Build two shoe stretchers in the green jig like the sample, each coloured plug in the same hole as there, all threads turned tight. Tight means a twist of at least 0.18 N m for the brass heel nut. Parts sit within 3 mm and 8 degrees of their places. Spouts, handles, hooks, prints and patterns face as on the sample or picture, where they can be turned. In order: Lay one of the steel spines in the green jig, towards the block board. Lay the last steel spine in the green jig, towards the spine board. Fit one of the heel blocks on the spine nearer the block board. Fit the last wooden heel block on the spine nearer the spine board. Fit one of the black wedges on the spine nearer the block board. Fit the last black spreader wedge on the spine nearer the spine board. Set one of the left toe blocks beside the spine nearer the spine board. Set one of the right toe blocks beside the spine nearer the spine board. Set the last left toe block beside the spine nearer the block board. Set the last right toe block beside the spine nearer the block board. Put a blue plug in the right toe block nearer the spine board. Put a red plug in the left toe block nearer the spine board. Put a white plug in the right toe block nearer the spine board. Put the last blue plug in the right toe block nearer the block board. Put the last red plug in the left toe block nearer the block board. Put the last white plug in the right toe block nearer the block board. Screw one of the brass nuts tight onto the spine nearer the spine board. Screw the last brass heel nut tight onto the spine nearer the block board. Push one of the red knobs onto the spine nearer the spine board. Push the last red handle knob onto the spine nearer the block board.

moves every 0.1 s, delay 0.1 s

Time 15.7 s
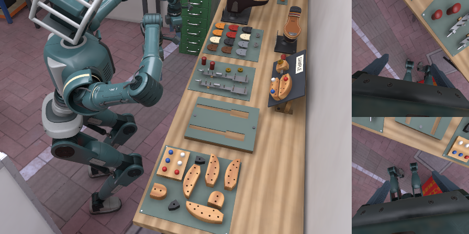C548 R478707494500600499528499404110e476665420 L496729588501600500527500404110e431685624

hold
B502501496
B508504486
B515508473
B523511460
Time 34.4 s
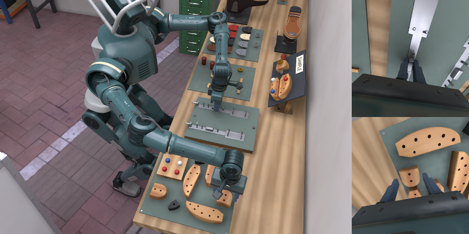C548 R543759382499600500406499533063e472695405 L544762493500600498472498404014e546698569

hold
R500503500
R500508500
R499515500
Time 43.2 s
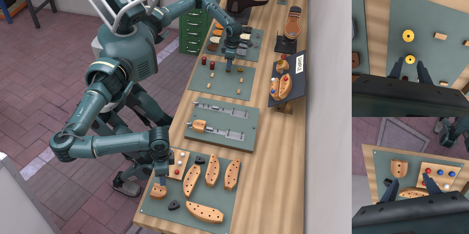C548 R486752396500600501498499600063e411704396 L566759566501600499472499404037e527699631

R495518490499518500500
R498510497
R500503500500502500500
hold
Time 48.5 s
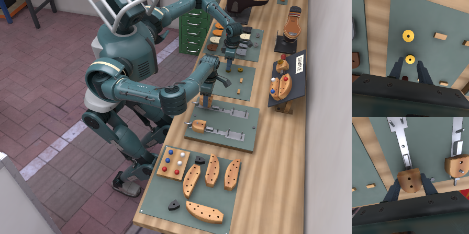C548 R532755497500600500473500404052e497687432 L566759566501600499472499404037e527699631

R500506500
R500506500
R500506500
R500505500
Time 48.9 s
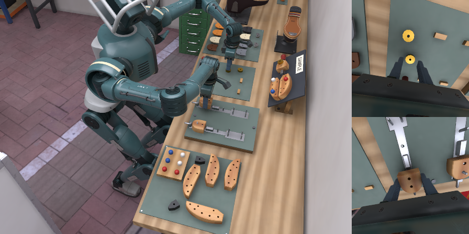C548 R532757497500600500473500404052e497688432 L566759566501600499472499404037e527699631

R500505500
R500506500
R500506500
R500505500
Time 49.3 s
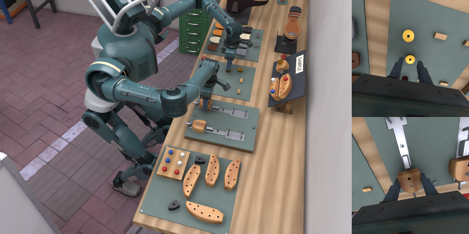C548 R532760497500600500473500404052e498690432 L566759566501600499472499404037e527699631

R500505500
R500505500
hold
hold
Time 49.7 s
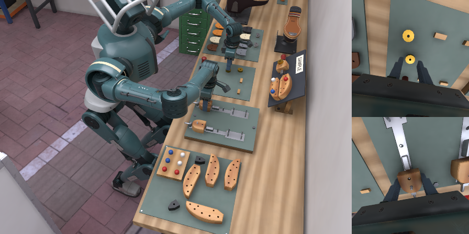C548 R532761497500600500473500404052e498691432 L566759566501600499472499404037e527699631

R500501500499501500510
R500501500499501500509
R501501500500500500500
hold
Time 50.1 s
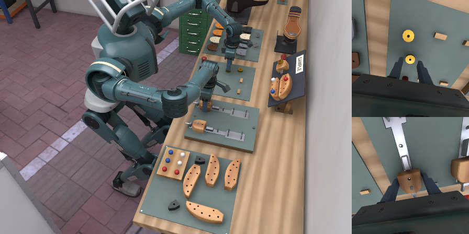C548 R532762497500600499473499404061e498691432 L566759566501600499472499404037e527699631

R500496500
R500484500
R499474496
R497472484e487483487
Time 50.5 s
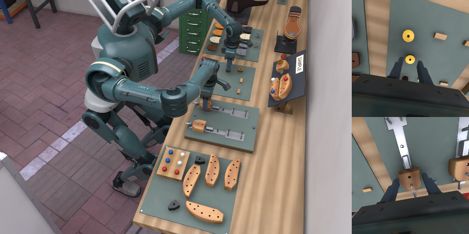C548 R532757497500600499473499404061e498690432 L566759566501600499472499404037e527699631

R494475469
R492482454
R490489444
R489494438
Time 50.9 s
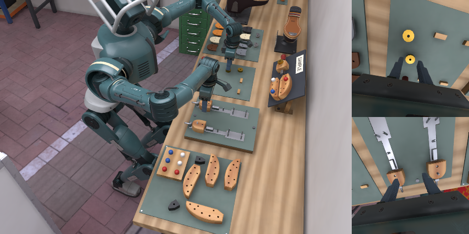C548 R530748482500600500473500404061e490685422 L566759566501600499472499404037e527699631

R489498438e459503466
R489500439
R489502439499499500500
R490505439
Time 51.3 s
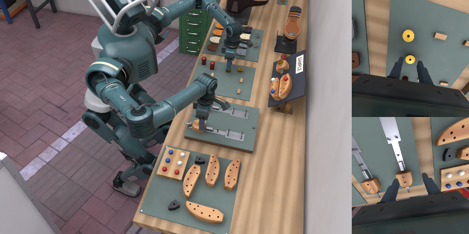C548 R526747455500600500473500404061e472686406 L566759566501600499472499404037e527699631

R490509440
R490516445e467511486
R492521454e476509491
R496521472
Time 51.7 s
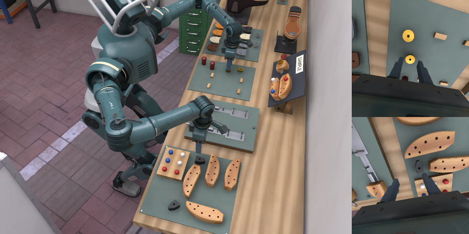C548 R522752430500600500474500403061e456692398 L566759566501600499472499404037e527699631

R498517488
R499510497
hold
hold
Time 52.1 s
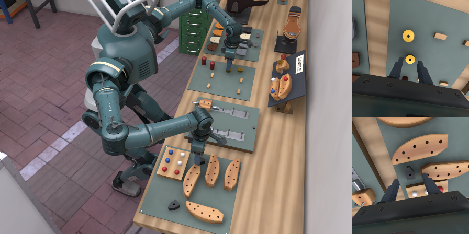C548 R521758425500600499474499403061e452695396 L566759566501600499472499404037e527699631

hold
hold
R500499500500500500472
hold
hold
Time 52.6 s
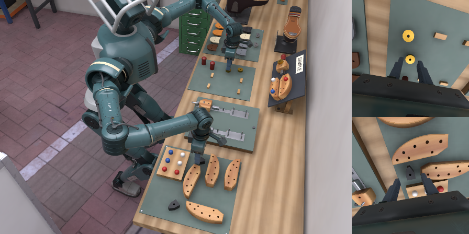C548 R521758425500600499474499403051e452695396 L566759566501600499472499404037e527699631

hold
hold
hold
R500501500
R500505500
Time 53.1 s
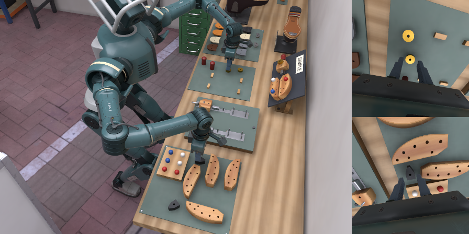C548 R521758425500600499474499403033e452694396 L566759566501600499472499404037e527699631

R500511500
R500521500
R500525500
R500517500
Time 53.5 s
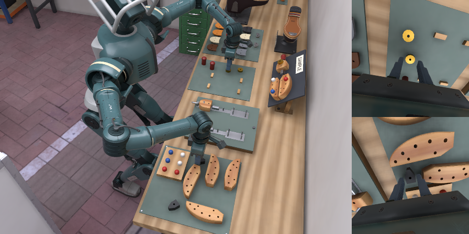C548 R521765425500600499474499403033e453696396 L566759566501600499472499404037e527699631

hold
hold
R500499500501500500482
hold
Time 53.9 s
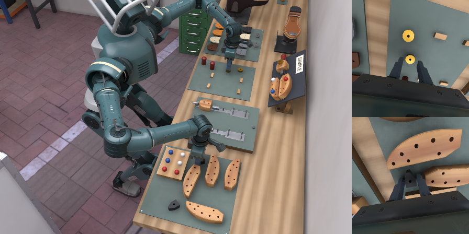C548 R521767425500600500474500403030e453698396 L566759566501600499472499404037e527699631

R500500500
hold
R500500500
R500490500
R500476501
